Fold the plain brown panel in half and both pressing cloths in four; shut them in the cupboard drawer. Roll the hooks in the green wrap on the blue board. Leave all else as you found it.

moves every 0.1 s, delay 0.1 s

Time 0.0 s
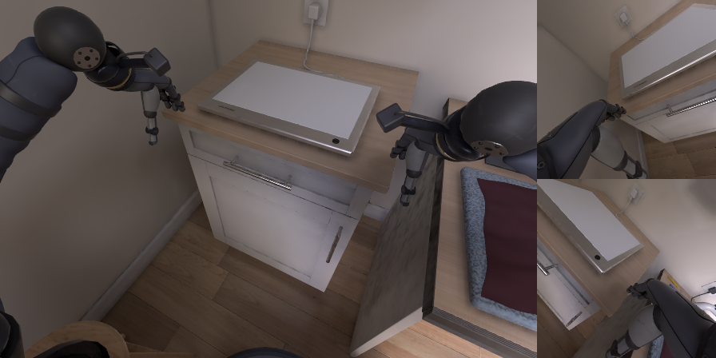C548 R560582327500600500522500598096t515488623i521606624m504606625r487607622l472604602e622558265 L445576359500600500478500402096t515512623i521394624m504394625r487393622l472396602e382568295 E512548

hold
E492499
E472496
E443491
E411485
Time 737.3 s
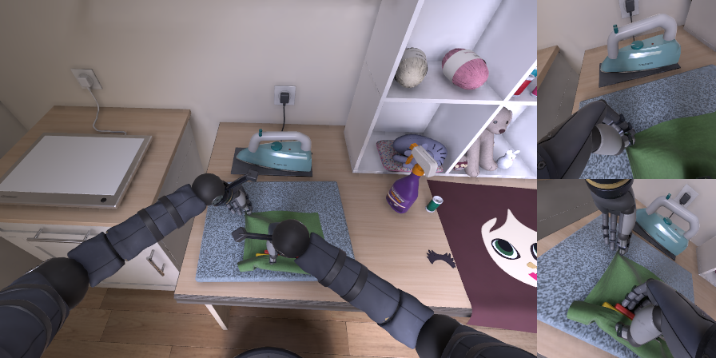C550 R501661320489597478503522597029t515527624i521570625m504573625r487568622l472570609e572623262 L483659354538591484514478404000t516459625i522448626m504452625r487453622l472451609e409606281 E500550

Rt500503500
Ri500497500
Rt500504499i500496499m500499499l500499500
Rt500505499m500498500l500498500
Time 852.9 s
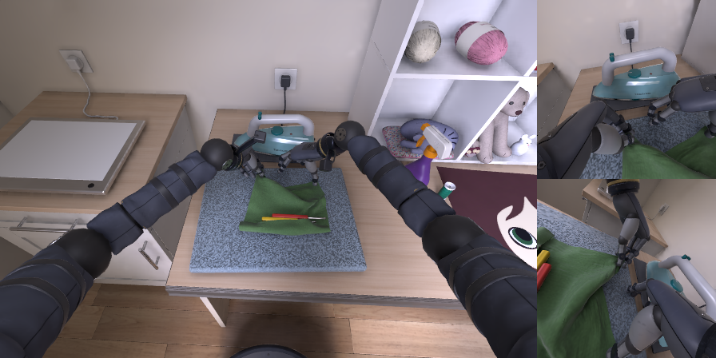C550 R521646376495600499412496548096t514489623i524604625m506604625r490540566l478539560e577596295 L492640375548588499514491401000t515458625i521449626m505451626r487453622l472451609e417600291 E500550

R503500500500498501500t501501501
R503500500
R503501500500499500500
R503501500500498500500
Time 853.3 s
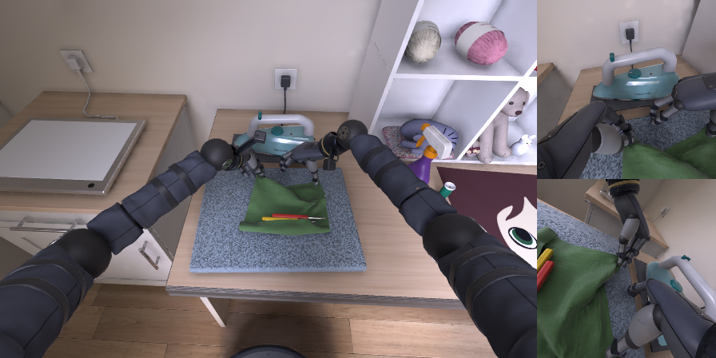C550 R523646376495600499411496546096t516490624i524604625m506604625r490540566l478539560e577596296 L492640375548588499514491401000t515458625i521449626m505451626r487453622l472451609e418600292 E500550

R503501500500498500500t499499499
R503501500500498500500
R504501500
R503501501500499500500
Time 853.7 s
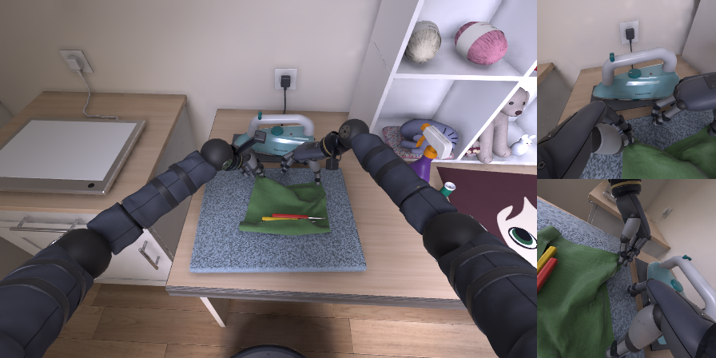C550 R524646376495600498410497544096t516490623i524604625m506604625r490540566l478539560e577595296 L492640375548588499514491401000t515458625i521449626m505451626r487453622l472451609e418600291 E500550

R503500501500498500500
hold
Rt499501500
Rt499503500
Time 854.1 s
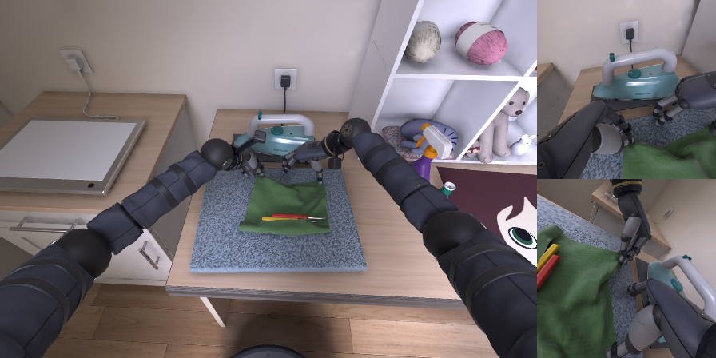C550 R525646377496600498409497542096t515491623i524604625m506604625r490540566l478539560e577595296 L492640375548588499514491401000t515458625i521449626m505451626r487453622l472451609e417600291 E500550

Rt499504501
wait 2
Rt500502500
R500501499 L499500500
R501501499 L497501501
L496501501
R501500500 L497501501
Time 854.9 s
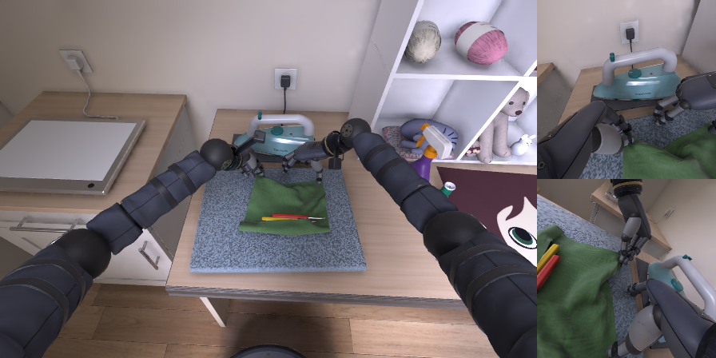C550 R525646376496600498409497542096t515493623i524604625m506604625r490540566l478539560e577595296 L492640375548588499513491401000t515458625i521449626m505451626r487453622l472451609e417600291 E500550

R502500500 L497501501
Rt501500500 L497502501
R502501500500499500500 L496502501
L496501501
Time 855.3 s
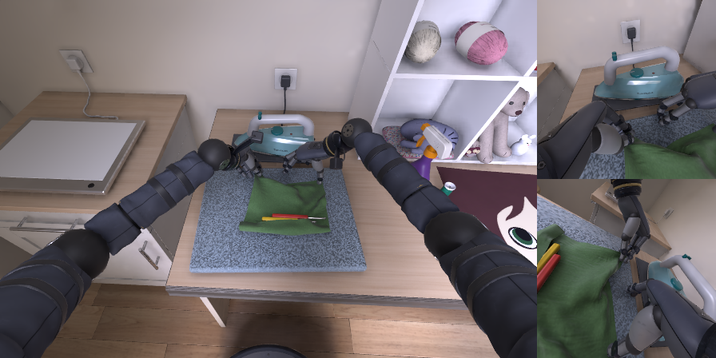C550 R526646376496600498409497542095t515494624i524604625m506604625r490540566l478539560e578595296 L491641375548588499513491401000t515458625i521449626m505451626r487453622l472451609e417600291 E500550

R501500499 L496501501
R502500499 L497501501
L497501501
L497501501
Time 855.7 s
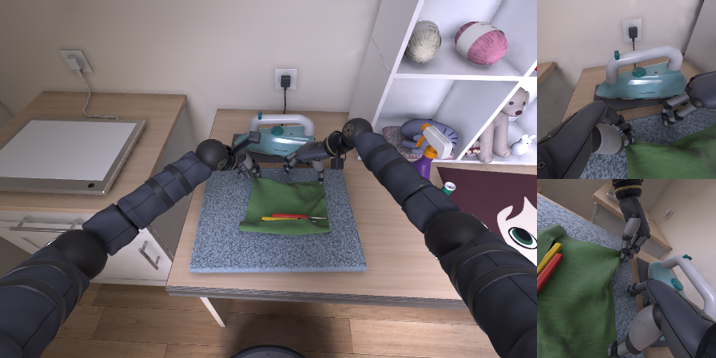C550 R526646376496600498409497541095t516494624i524604625m506604625r490540566l478539560e578595296 L489641376548588499514491401000t515458625i521449626m505451626r487453622l472451609e416600291 E500550

R501500500500499501500
hold
hold
R500501500
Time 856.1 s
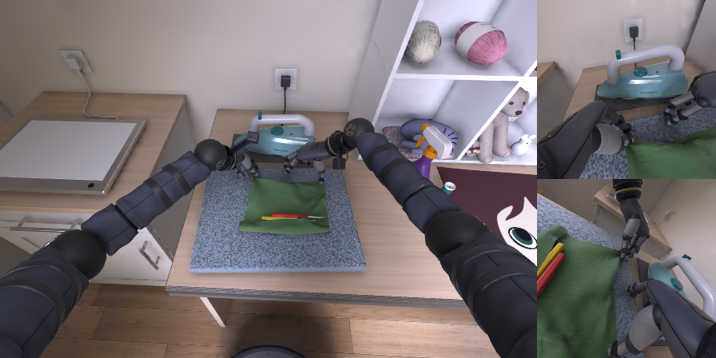C550 R527646376495600498409496540095t516494624i524604625m506604625r490540566l478539560e578595296 L488642376548588499514491401000t515458625i521449626m505451626r487453622l472451609e416600291 E500550

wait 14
Rt499500500
hold
R500500500501499501500
R500498499503498504500 L501501500
R500496497504496507500 L502501500500500501500
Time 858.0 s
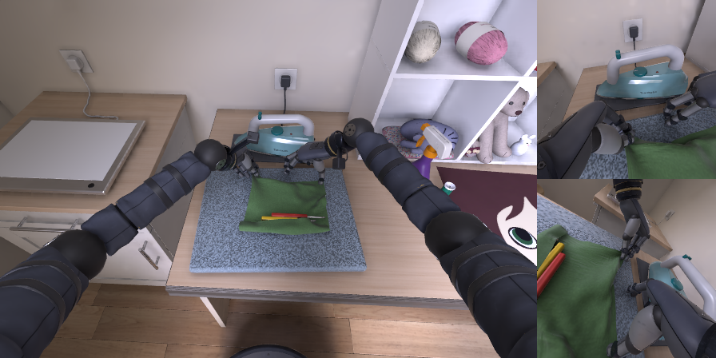C550 R526646376495600498408496540095t516494623i524604625m506604625r490540566l478539560e578595296 L488642376548588499514491401000t515458625i521449626m505451626r487453622l472451609e416600291 E500550

R500495497504495508500 L503501499
R499495497503495508500 L502501500500500501500
R499496497503496508500t500497500 L502501500499500501500
R500496497503494507500t500496500 L501501500
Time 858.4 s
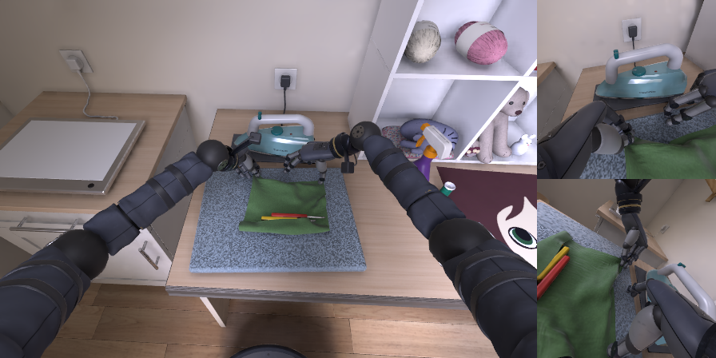C550 R526644375485599503407484534095t515494623i524604625m506604625r490540566l478539560e580597294 L489642376547588499514491401000t515458625i521449626m505451626r487453622l472451609e416600291 E500550

R500497496502491504500 L502500499500500501500
R499499494501489501500t500498500 L502501499
R498500494501488500500
R498499494501487501500 L501501500500500501500
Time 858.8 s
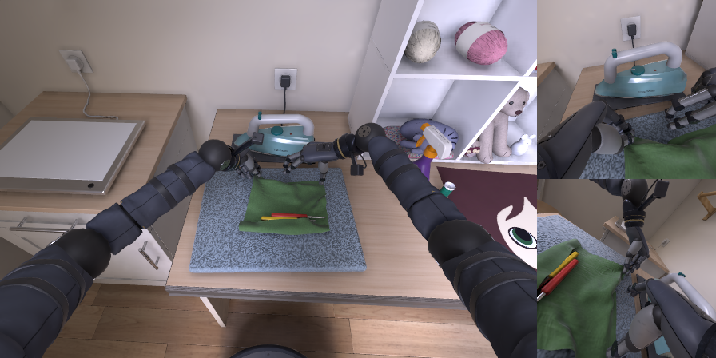C550 R526643373478597504405477522096t515490623i524604625m506604625r490540566l478539560e579597294 L490642376546589498514491401000t515458625i521449626m505451626r487453622l472451609e417600291 E500550

R499499494501487501500
R500500495500488500500 L502500500
R499501495500490497500 L501500500
R499501496500491496500
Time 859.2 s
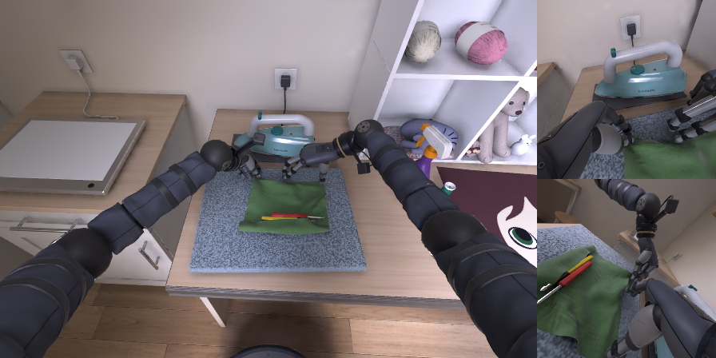C550 R525643371476597501403476504096t515489623i524604625m506604625r490540566l478539560e576594297 L490643376545589498514491401000t515458625i521449626m505451626r487453622l472451609e418600292 E500550

R499502496500491496500
R499502496500492495500
R498503498501496494500
R499504499501499493500
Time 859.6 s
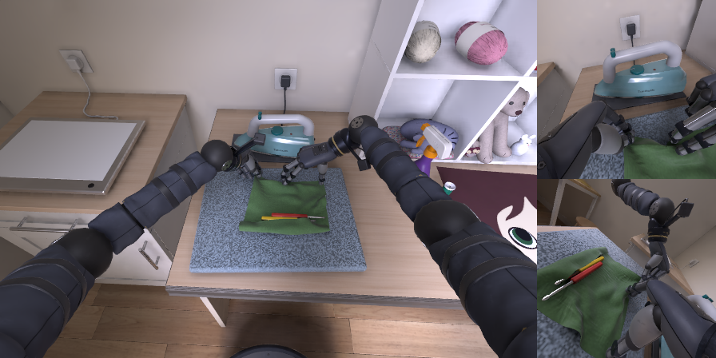C550 R525644369483598498402483491096t515489623i524604625m506604625r490540566l478539560e573591300 L490643376545589498514491401000t515458625i521449626m505451626r487453622l472451609e418600292 E500550

R499504499501500492500
R498504500501500492500
R498504500500500493500
R499503500500500494500
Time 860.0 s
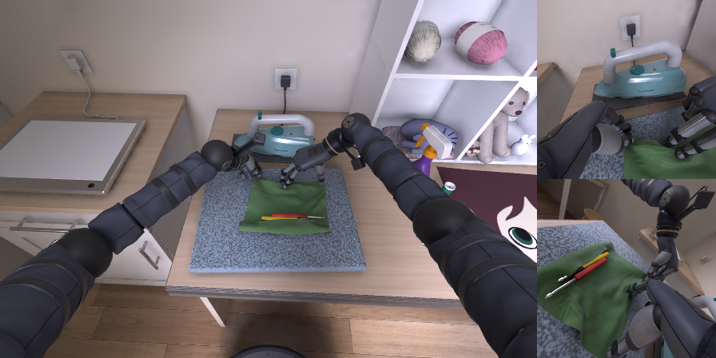C550 R525646369494600500401494489096t515489623i524604625m506604625r490540566l478539560e572591301 L490643376545589498514491401000t515458625i521449626m505451626r487453622l472451609e418600292 E500550

hold
hold
R500501500
hold
